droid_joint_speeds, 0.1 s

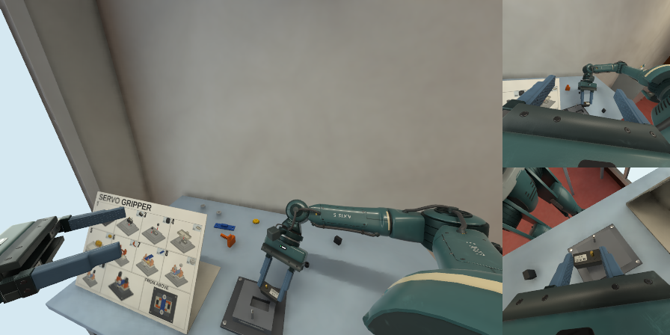R joints 55 72 -70 111 -63 74 -87, 332 -224 903, -28 60 -75, 90 43 1, 49. L joints 37 38 -20 121 -70 57 -25, 400 49 1164, 9 -99 -7, -99 -9 12, 110. Torso joints 396. Base. Camera 111 -44 1360, 81 -44 -39, -48 -88 0

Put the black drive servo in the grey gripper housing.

[0.01, -0.39, 0.01, -0.52, 0.30, 0.55, -0.57, 0.65, 0.00, 0.00, 0.00, 0.00, 0.00, 0.00, 0.00, 0.00, 0.000, 0.000, 0.000, 0.00]
